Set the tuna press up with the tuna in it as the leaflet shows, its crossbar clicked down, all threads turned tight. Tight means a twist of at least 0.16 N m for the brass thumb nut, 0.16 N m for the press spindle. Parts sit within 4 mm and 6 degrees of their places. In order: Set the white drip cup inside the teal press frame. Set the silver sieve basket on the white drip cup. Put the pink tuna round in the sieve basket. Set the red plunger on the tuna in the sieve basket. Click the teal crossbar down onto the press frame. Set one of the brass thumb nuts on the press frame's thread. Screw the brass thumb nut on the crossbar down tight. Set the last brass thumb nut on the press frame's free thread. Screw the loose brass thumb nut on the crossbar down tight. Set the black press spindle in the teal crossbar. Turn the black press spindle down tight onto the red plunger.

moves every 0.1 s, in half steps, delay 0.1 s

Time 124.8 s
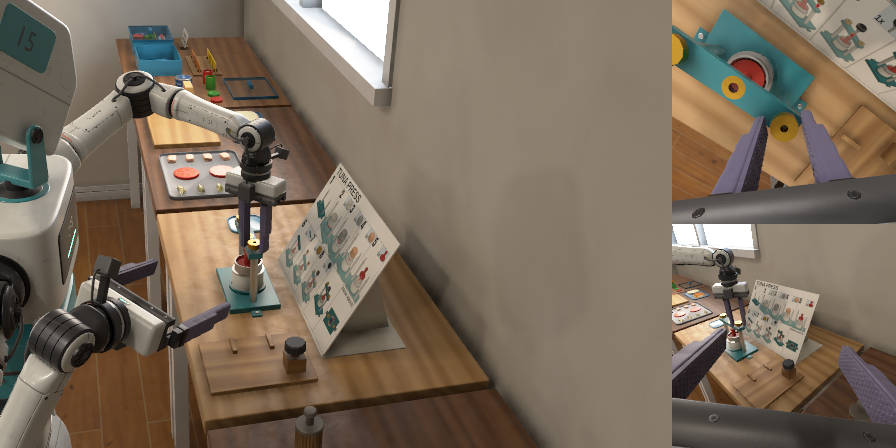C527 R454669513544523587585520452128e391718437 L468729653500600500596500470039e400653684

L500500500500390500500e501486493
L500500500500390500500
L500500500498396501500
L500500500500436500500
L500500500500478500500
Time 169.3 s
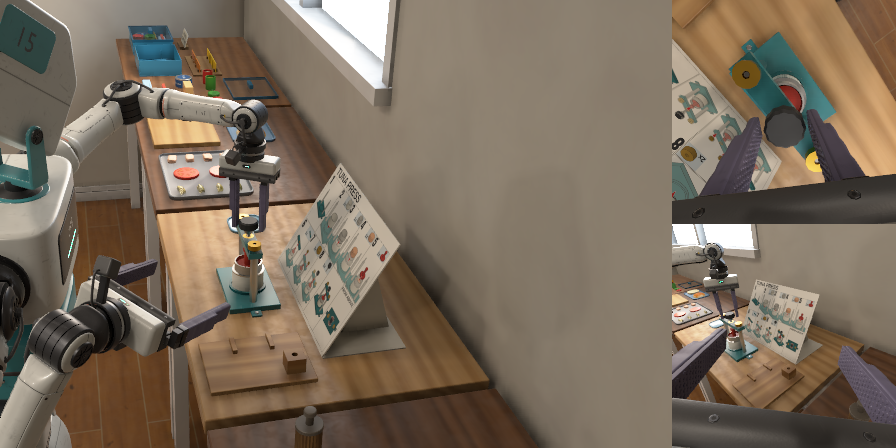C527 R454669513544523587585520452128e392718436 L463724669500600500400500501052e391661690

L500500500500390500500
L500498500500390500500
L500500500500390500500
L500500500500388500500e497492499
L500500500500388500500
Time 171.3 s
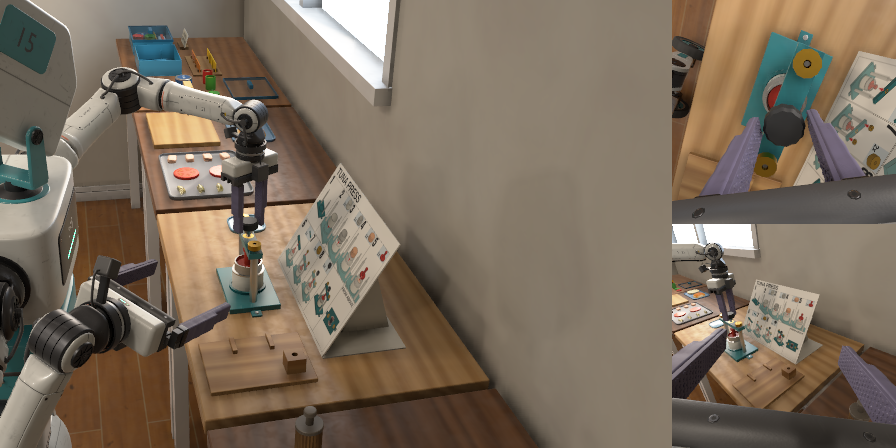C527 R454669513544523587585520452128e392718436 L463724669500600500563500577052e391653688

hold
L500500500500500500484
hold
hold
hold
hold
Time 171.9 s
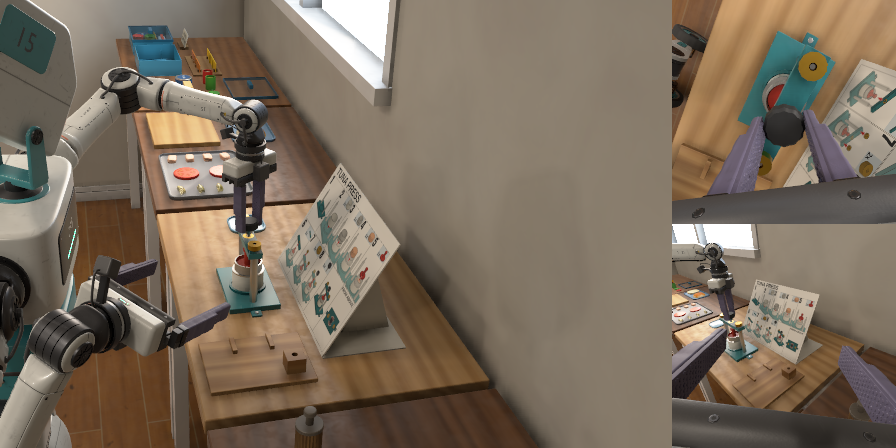C527 R454669513544523587585520452128e392718436 L463724669500600500562500578043e391653688

hold
L500500500500508500500
L500500500500548500500
L500500500500588500490
L500500500500606500500e499506503
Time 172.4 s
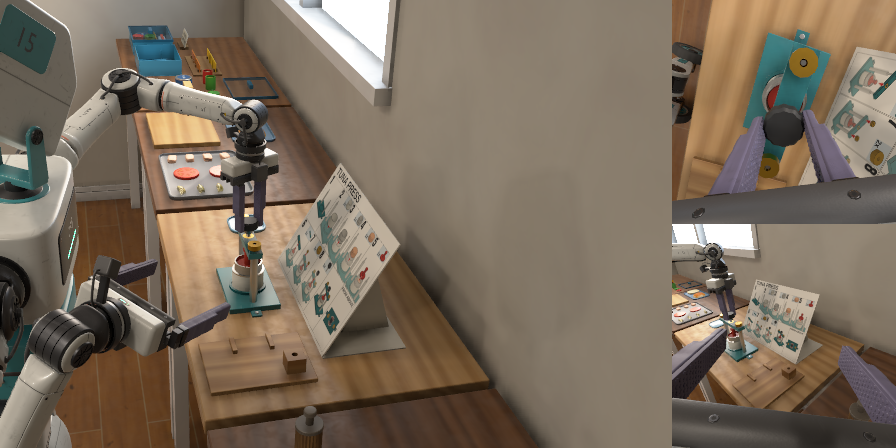C527 R454669513544523587585520452128e392718436 L463724669500600500585500553042e391654689

L500500500500610500500
L500500500500610500500
L500500500499610498500
L500500500499612498500e499504503
L502500499500612500500
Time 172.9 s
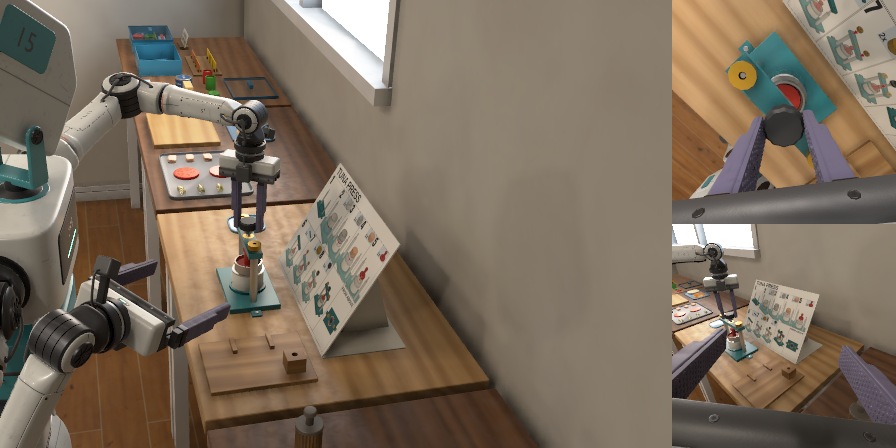C527 R454669513544523587585521452128e392718437 L463724669500600500588500453042e391656689

L502500499499610498500
L502500499499610498500
L502500499500610500500e500502500
L502500499499610498500
L502500499499612498500
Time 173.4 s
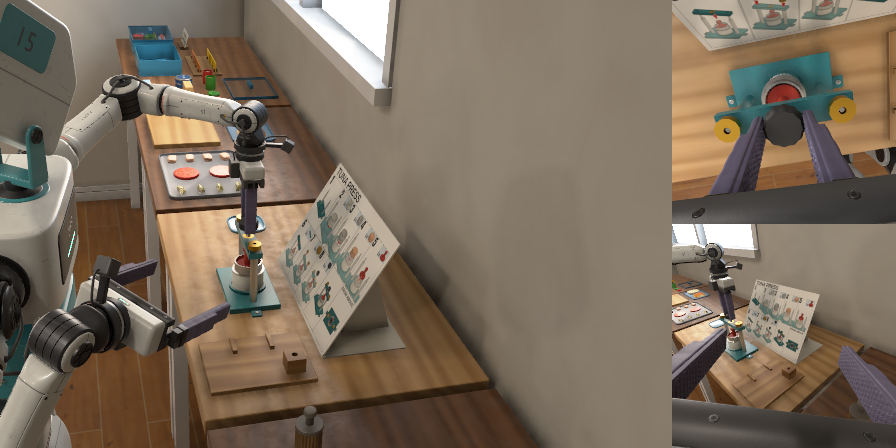C527 R454669513544523587585520452128e392718437 L463725669500600500504500400042e391658690

L502500499500612500500
L504500498499610498500e498500501
L503500497499610498500
L503500497500610500500
L501500497498612501500
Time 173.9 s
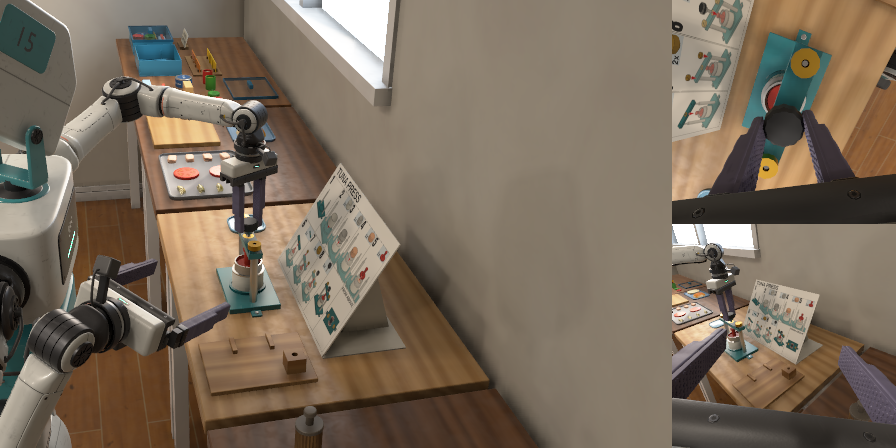C527 R454669513544523587585520452128e392718436 L463725669500600500416500446042e391659690

L501500497500612500500
L501500497500610500500
L501500497498610501500e500500500
L501500497500610500500
L500500496500612500500
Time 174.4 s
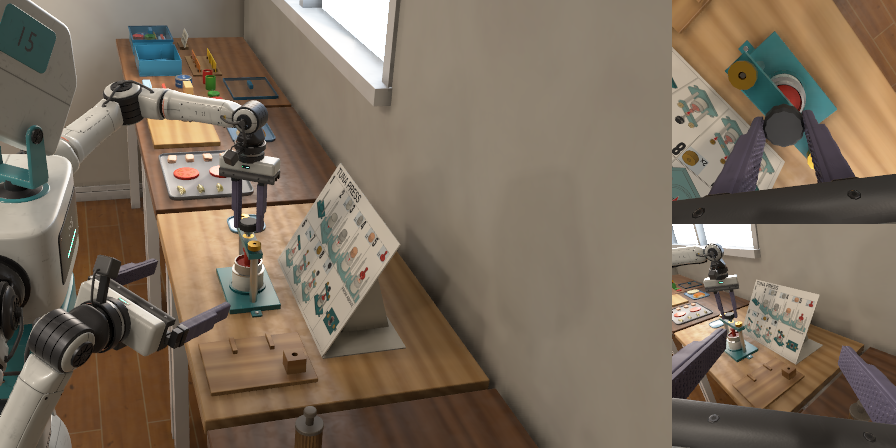C527 R454669513544523587585520452128e392718437 L463725669500600500411500546042e391661690

L500500496500612500500
L499500498500610500500e500502500
L499500498500602500510
L499500498500564500500
L499500498500524500500
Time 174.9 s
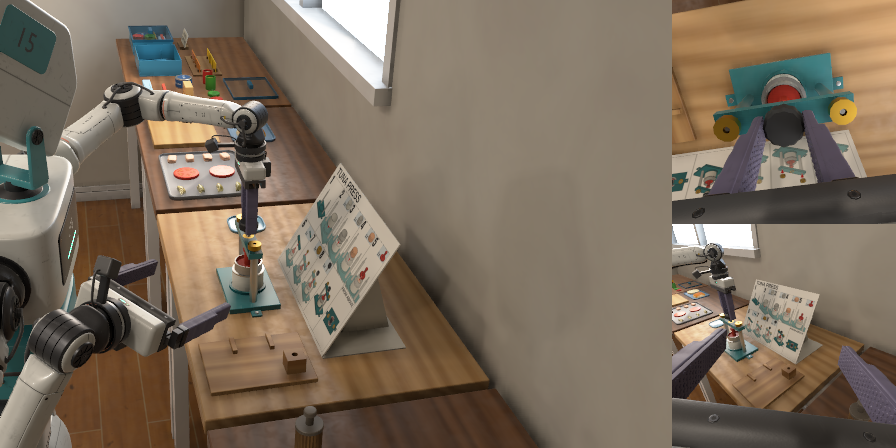C527 R454669513544523587585520452128e392718436 L463725669500600500481500598042e391662691

hold
hold
hold
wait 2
L500500500500452500500
L500500500500406500500
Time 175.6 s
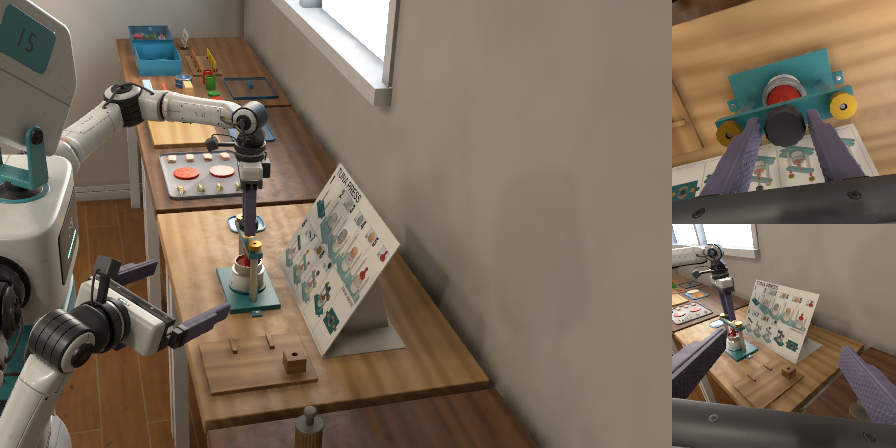C527 R454669513544523587585520452128e392718436 L463725669500600500469500595052e391662691

L500500500500392500500e499490498
L500500500498390501500
L500500500498390501500
L500500500500390500500
L500500500500390500500e499492498
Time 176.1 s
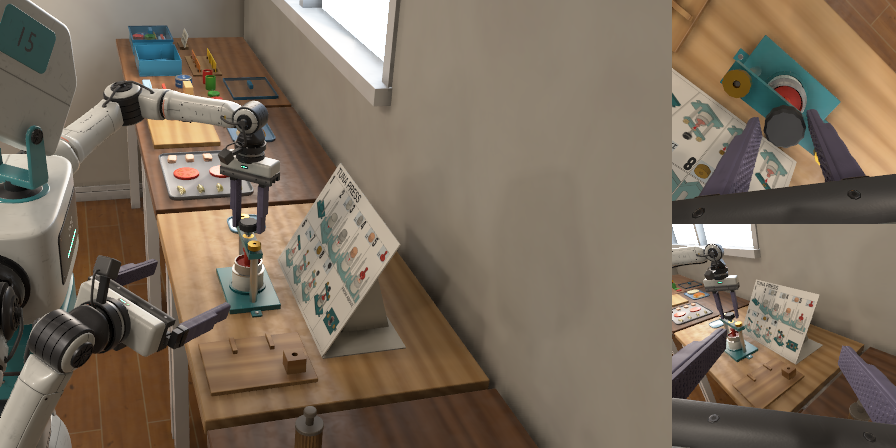C527 R454669513544523587585520452128e392718437 L463725669500600500402500522052e391661690

L500500500500390500500
L500500500500388500500
L500500500500388500500
L500500500500390500500e499492498
L500500500500390500500
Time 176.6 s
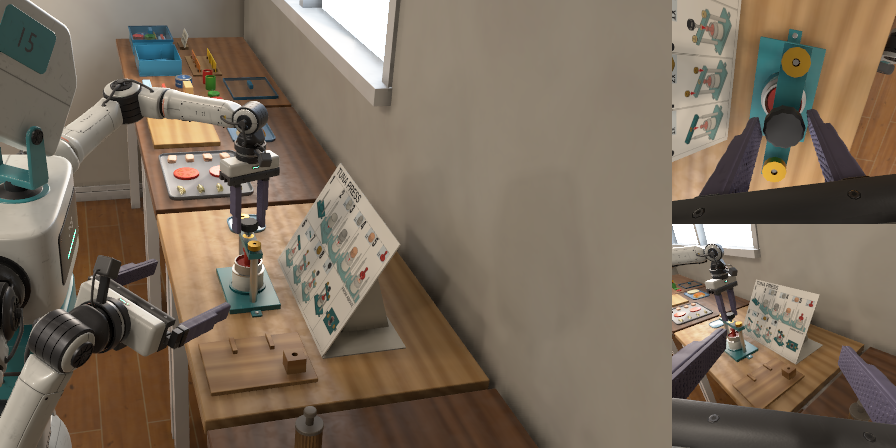C527 R454669513544523587585520452128e392718436 L463725669500600500432500426052e391659690

L500500500500390500500
L500500500500390500500
L500500500500390500500e499490498
L500500500500390500500
L500500500500390500500
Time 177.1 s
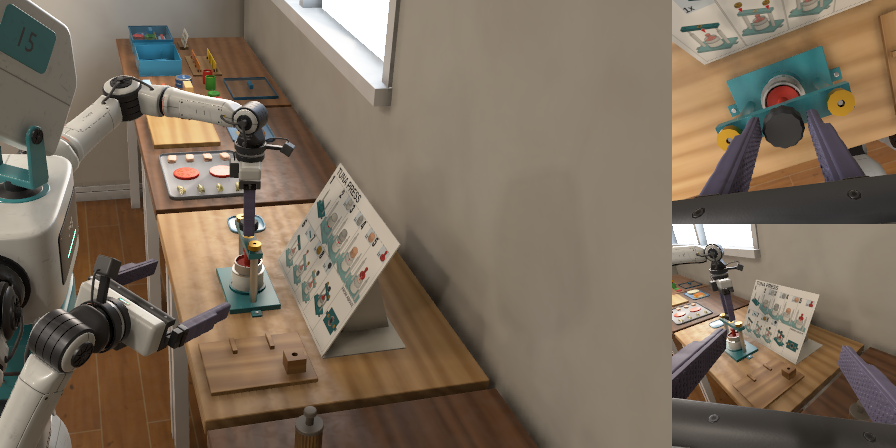C527 R454669513544523587585520452128e392718437 L463725669500600500529500404052e391657690

L500500500500390500500
L500500500500390500500e498488496
L500500500500390500500
L500498500500388500500
L500500500500388500500
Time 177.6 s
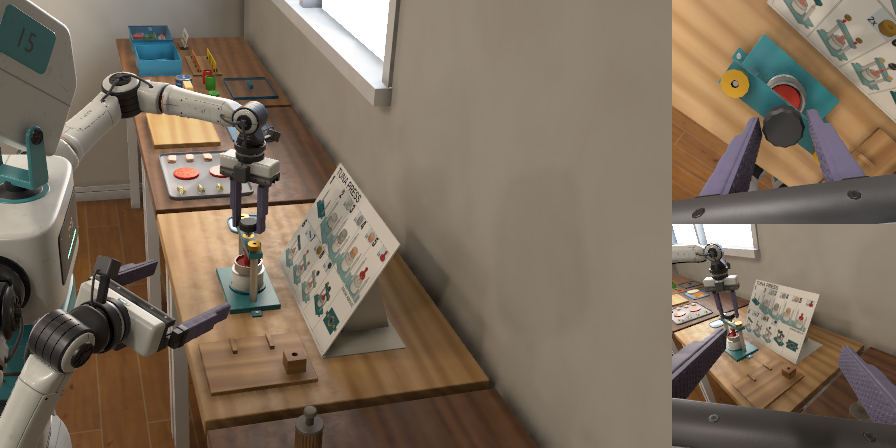C527 R454669513544523587585521452128e392718436 L463725669500600500598500478052e391656689

L500500500500390500500
L500500500500390500500e498486496
L499500498500390500500
L500500500500398500500
L500502500498436501500
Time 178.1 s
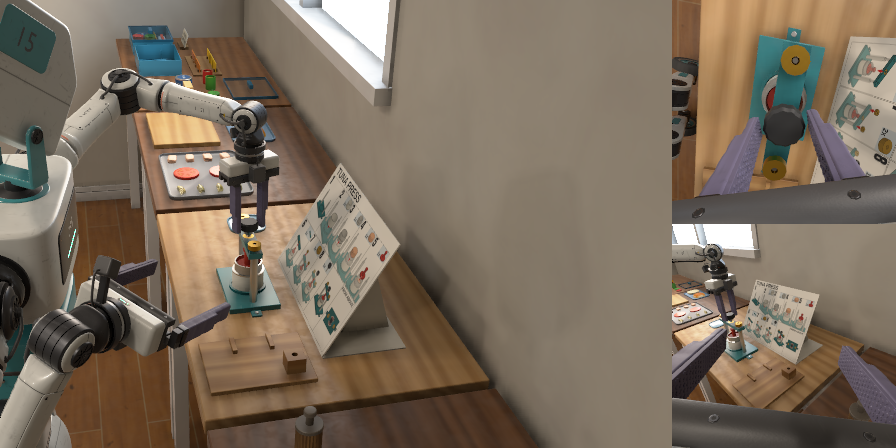C527 R454669513544523587585520452128e392718437 L463725669501600500570500572052e390654689

hold
hold
L500498500500500500484
hold
L500500500
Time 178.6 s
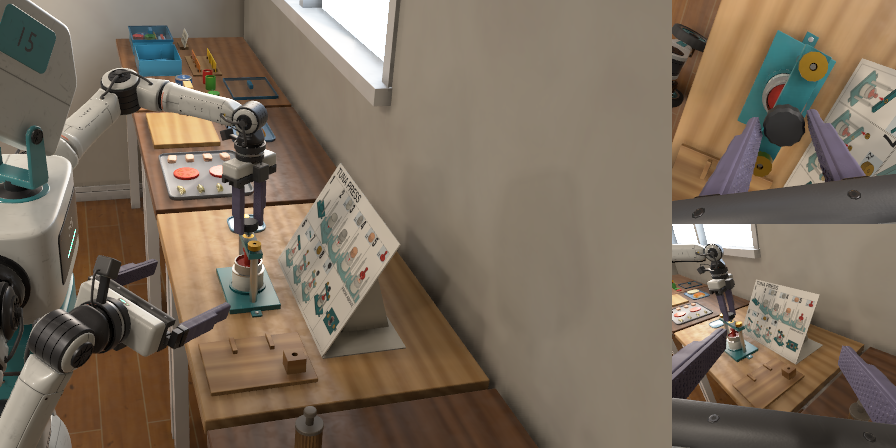C527 R454669513544523587585520452128e392718437 L463725669500600499562500578052e391654689

hold
hold
hold
L500500500500508500500
L500500500500546500490
L500502500500588500500
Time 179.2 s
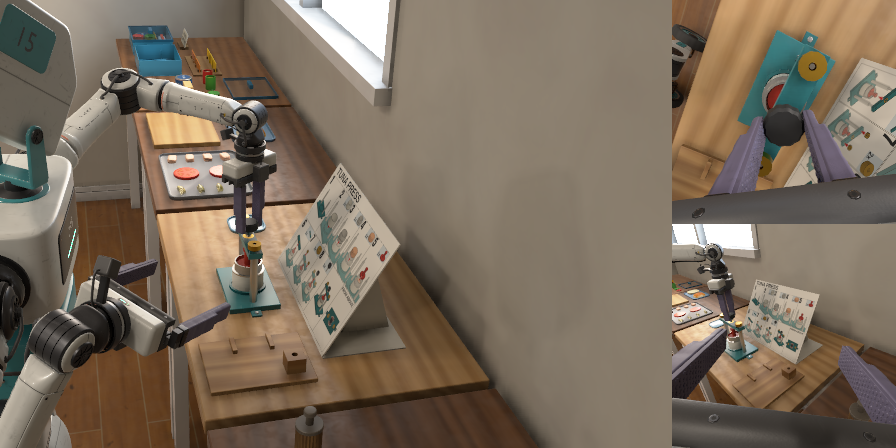C527 R454669513544523587585520452128e392718437 L463725669500600499567500574042e391654689

L500502500500606500500e503506501
L500502500502610499500
L500502500502612499500
L500502500500612500500
L500502500500610500500e498502501
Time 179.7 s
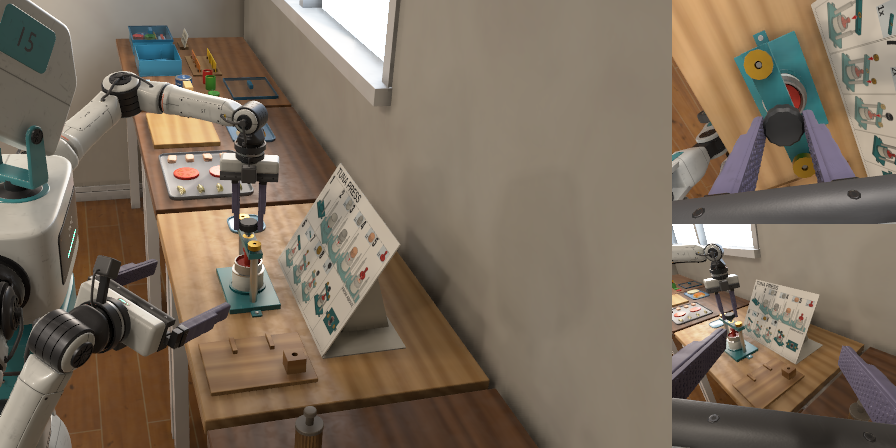C527 R454669513544523587585520452128e392718437 L463725669500600500598500482042e391657689

L502502499501610497500
L502502499499610498500
L502502499499610498500
L502502499499610498500e499506503
L502502499499612498500
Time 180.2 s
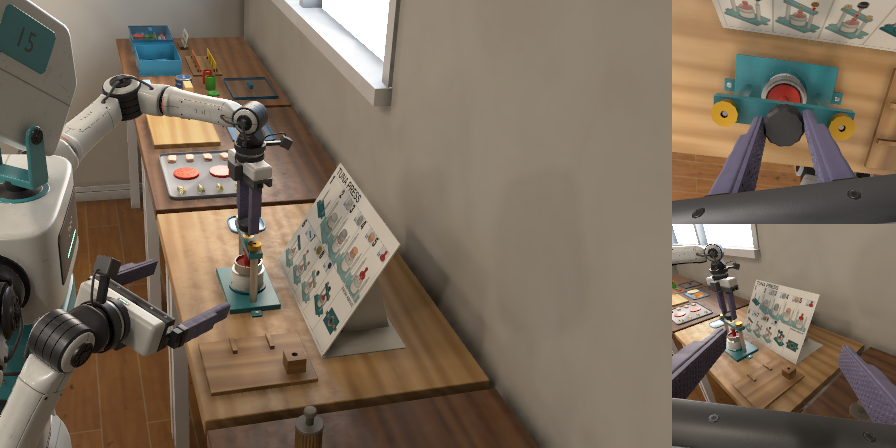C527 R454669513544523587585520452128e392718436 L463725669500600500535500406042e391658690

L502502499499612498500
L504502498499610498500e498502501
L504502498499610498500
L503502497499612498500
L503502497497612499500
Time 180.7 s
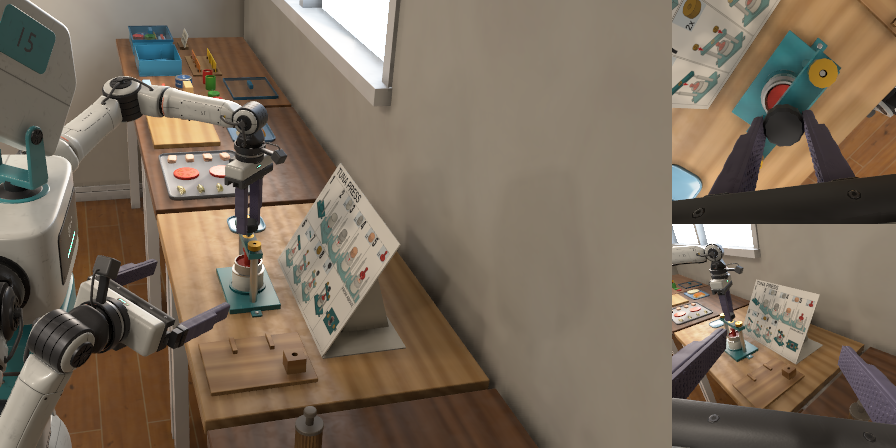C527 R454669513544523587585520452128e392718436 L463725669500600500436500423042e391659690

L503502497497610499500
L501502497499610498500e496500502
L501502497498612501500
L501502497498612501500
L500502496500610500500
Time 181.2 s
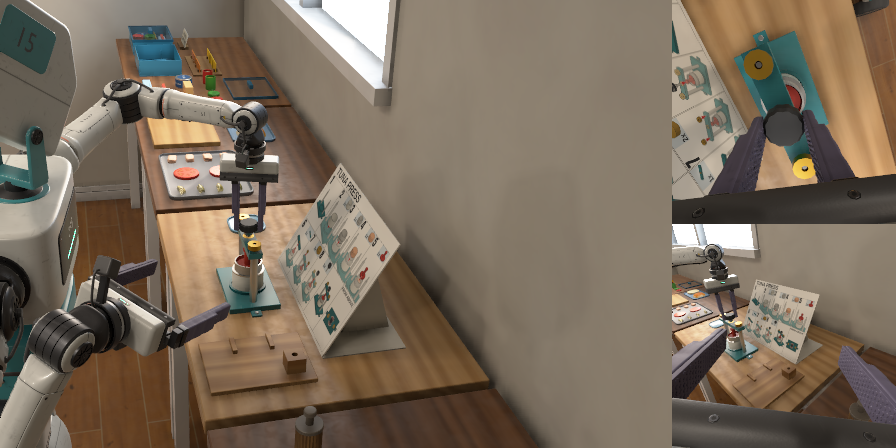C527 R454669513544523587585520452128e392718436 L463725669500600500404500527042e391661690

L500502496500610500500
L500502496498612501500e498500501
L499502498498612501500
L499502498500602500510
L499500498500564500500
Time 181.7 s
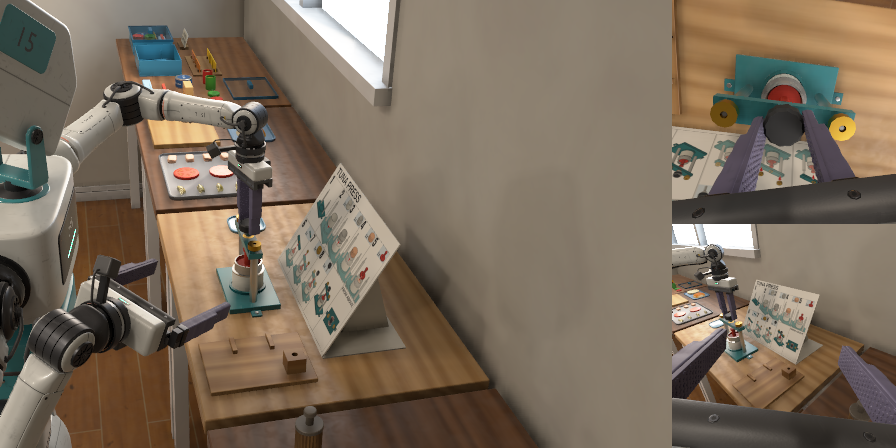C527 R454669513544523587585520452128e392718436 L463725669500600500465500594042e391662691

hold
L499500498
L500500500500500500500
hold
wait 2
L500500500500454500500
